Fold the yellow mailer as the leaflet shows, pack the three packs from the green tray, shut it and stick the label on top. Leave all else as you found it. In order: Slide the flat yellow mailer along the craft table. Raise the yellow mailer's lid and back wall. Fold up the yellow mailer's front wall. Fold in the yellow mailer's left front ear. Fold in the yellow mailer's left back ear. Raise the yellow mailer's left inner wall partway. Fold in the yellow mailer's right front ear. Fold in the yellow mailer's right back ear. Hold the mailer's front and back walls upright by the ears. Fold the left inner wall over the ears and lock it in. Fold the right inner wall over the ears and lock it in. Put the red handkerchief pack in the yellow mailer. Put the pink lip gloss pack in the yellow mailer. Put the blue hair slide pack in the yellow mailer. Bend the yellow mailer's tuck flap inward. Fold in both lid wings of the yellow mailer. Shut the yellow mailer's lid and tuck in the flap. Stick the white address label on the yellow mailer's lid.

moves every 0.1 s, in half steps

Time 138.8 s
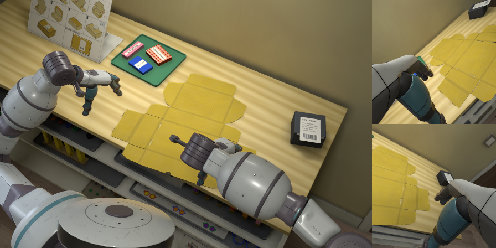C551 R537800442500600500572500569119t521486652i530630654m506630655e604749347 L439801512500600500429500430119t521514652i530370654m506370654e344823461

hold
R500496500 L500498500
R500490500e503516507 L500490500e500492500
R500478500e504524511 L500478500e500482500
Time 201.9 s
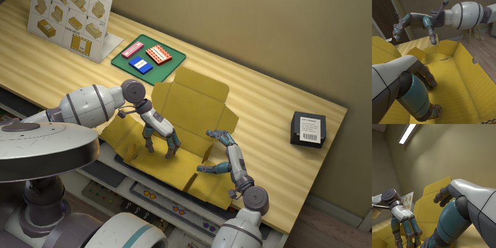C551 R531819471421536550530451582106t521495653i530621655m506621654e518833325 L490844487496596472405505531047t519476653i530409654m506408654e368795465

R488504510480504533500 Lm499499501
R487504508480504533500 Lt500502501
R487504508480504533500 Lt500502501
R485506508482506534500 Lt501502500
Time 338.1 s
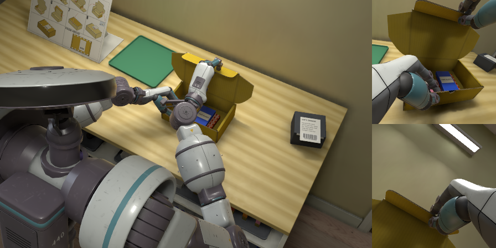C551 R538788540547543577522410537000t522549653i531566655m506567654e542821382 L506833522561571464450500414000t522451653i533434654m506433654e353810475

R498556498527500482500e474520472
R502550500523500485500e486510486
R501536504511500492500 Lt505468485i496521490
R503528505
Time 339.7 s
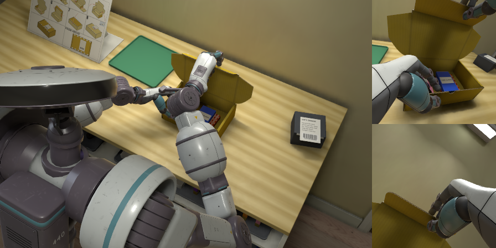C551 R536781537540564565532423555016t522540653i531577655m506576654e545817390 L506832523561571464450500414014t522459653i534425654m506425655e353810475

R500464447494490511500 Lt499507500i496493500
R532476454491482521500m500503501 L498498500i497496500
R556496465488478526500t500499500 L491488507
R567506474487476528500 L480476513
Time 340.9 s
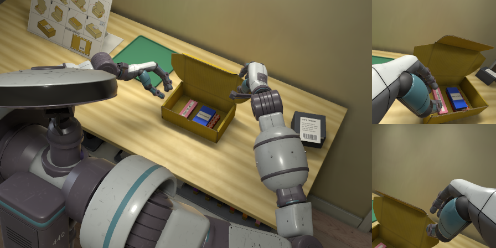C551 R564782518473582550530458586028t521534653i530583655m506583655e587783360 L493815540565566462450500413028t521466653i530418654m506418655e343797484

R572516483487476530500 L481462558496500489500
R571518485487478530500 L478466559494500489500
R562522494488484535500 L478464559493500491500
R548524504490494537500 L478462559495500491500
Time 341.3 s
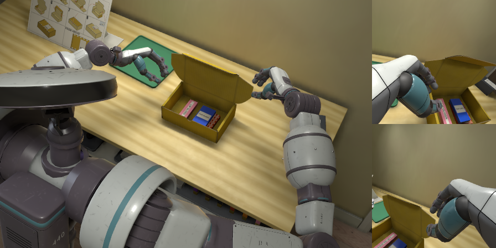C551 R576785515449577538524471593028t521534653i530583655m506583655e591775359 L489807551569559459450500414028t521466653i530418654m506418655e343793488

R528528515492504537500 L479464557495500491500
R515530521494512536500 L478462559496500489500
R508530524494516536500 L480464560494500489500
R508532524494516536500 L488466559494500489500
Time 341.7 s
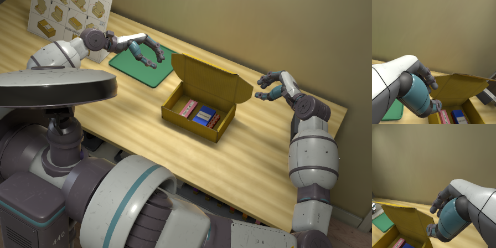C551 R580790518433563538536483592028t521534653i530583655m506583655e588780363 L485799564573553457449500414028t521466653i530418654m506418655e345792491

R508532526494516536500 L511476555494500489500
R508532524494516536500 L533490548492500487500
R509526522495514532500 L540498539494500489500
R507522517496512526500 L536500526495498491500
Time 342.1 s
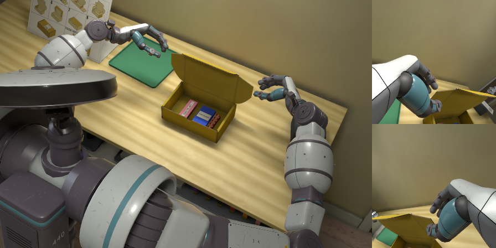C551 R581795523423547544548497588028t521534653i530583655m506583655e584786366 L490795574577544454449500414028t521466653i530418654m506418655e356794495

R500512510498508514500 L522500514
hold
R498498500500500500500
L498500498500500500500
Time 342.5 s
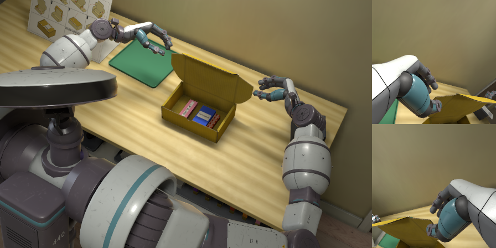C551 R581796525422542546551501586028t521534653i530583655m506583655e583787367 L493795575578543455450500414028t521466653i530418654m506418655e359794496

hold
R499502504 L504502501
R487510516 L521510495
R471518530 L540520490
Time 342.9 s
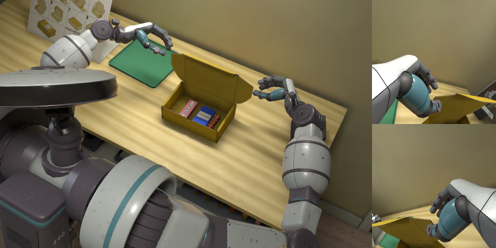C551 R581797526422542546550501586028t521534653i530583655m506583655e583788368 L494796575578542454450500414028t521466653i530418654m506418655e360795496

R458526536 L549528484
R457524529 L546524481
R471516516 L529516484
R489504504
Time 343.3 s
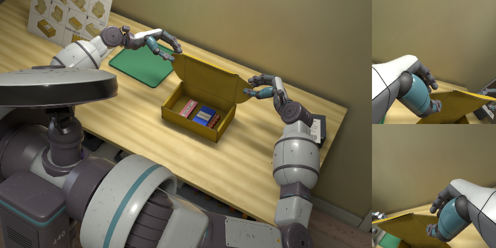C551 R573802532421542545550501586028t521534653i530583655m506583655e580791373 L503800572578542454449500414028t521466653i530418654m506418655e365798495

hold
hold
hold
hold
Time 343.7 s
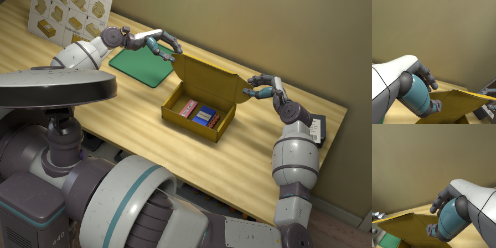C551 R573801532422542545550501586028t521534653i530583655m506583655e580791373 L503800571578543454450500414028t521466653i530418654m506418655e365798495

L502500500
L502500500
hold
hold
Rt500503500i500497500m500496500 Lt500497500i500503500m500504500
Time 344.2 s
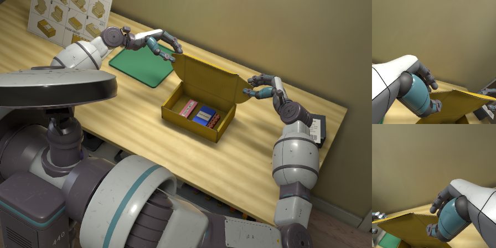C551 R573801532422542545550501586028t521534653i530583655m506583655e580791373 L503800571578543454450500414028t521466653i530418654m506418655e366798495

Rt500505500i500495500m500494500 Lt500495500i500504500m500506500
Ri500495500m500494500 Li500504500m500506500
Rt500504500i500495500m500494500 Lt500496500i500504500m500506499
Rt500504500i500495500m500494500 Lt500496500i500504500m500506500
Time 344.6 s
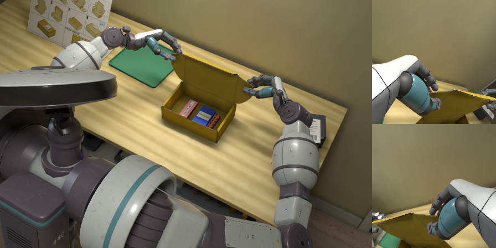C551 R573801532422542545550501586017t521539653i530577655m506575655e580791373 L503800571578543454450500414017t522461653i530423654m506425655e366798495

Ri500495500m500494499 Lt500496500i500504500m500505500
Rt500504500i500495500m500494499 Lt500496500i500505500m500505500
Rt500504500i500495500m500494500 Lt500496500i500505500m500506500
Rt500504500i500494500 Lt500496500i500505500m500505500
